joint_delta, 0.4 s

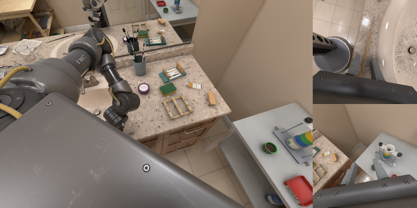R joints 96 70 -87 137 -69 -30 -37, 511 -356 1179, 70 10 -70, 15 -99 0, 45. L joints 75 34 -138 136 -69 -29 150, 179 347 883, -28 25 -93, 66 75 0, 30. Torso joints 866. Base. Head 31 57. Camera 110 36 1548, 46 27 -84, 51 -86 0

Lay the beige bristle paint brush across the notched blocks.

R501500500500499501501500 L484507512488493493489500
